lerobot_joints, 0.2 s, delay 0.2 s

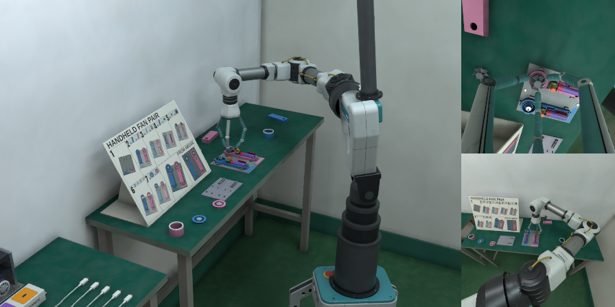R joints 72 77 -62 105 -95 94 69, 477 -386 38, 0 0 -100, -74 67 0, 43, tips 0 -28 199, 24 14 199, -24 14 199. Torso joints 244. Base. Camera 551 1823 1097, -3 -90 -44, -100 3 0
{"j1.pos": 72.0, "j2.pos": 76.7, "j3.pos": -62.5, "j4.pos": 104.8, "j5.pos": -95.3, "j6.pos": 93.5, "j7.pos": 68.7, "grip.pos": 25, "thumb_x.pos": 0.0, "thumb_y.pos": -27.8, "thumb_z.pos": 199.2, "index_x.pos": 24.4, "index_y.pos": 13.8, "index_z.pos": 199.4, "middle_x.pos": -24.5, "middle_y.pos": 13.7, "middle_z.pos": 199.5, "t1.pos": 243.7, "forward.pos": 0.0, "left.pos": 0.0, "turn_left.pos": 0.0}

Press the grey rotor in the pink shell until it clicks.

{"j1.pos": 73.0, "j2.pos": 76.7, "j3.pos": -61.7, "j4.pos": 104.9, "j5.pos": -94.6, "j6.pos": 95.2, "j7.pos": 68.7, "grip.pos": 25, "thumb_x.pos": 0.0, "thumb_y.pos": -28.0, "thumb_z.pos": 199.1, "index_x.pos": 24.4, "index_y.pos": 13.9, "index_z.pos": 199.6, "middle_x.pos": -24.6, "middle_y.pos": 13.7, "middle_z.pos": 199.4, "t1.pos": 243.8, "forward.pos": -0.1, "left.pos": 0.0, "turn_left.pos": 0.0}
